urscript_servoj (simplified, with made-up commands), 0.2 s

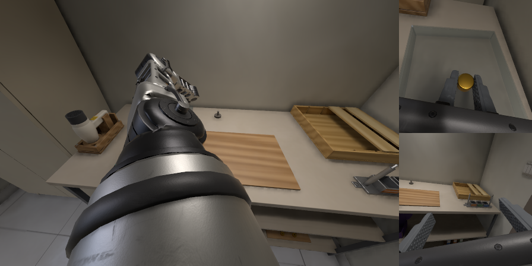R joints -4 27 62 136 -60 90 -51, 283 -286 330, 60 80 -7, 74 -52 43, 110. L joints 59 96 -105 60 68 -76 -54, 50 792 57, -67 41 -61, 53 85 0, 25. Torso joints 375. Base. Head 75 41. Camera 62 82 476, 19 73 -66, 97 -26 0
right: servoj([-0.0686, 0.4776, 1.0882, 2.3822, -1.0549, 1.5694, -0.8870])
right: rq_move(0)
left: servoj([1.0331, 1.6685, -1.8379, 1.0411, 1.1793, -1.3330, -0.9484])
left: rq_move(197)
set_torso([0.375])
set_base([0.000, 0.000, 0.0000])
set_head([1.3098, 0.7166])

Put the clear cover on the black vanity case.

right: servoj([-0.0689, 0.4771, 1.0885, 2.3812, -1.0547, 1.5703, -0.8883])
left: servoj([1.0615, 1.7463, -1.7440, 1.1157, 1.1105, -1.4228, -0.9879])
left: rq_move(213)
set_base([0.000, 0.000, -0.0003])
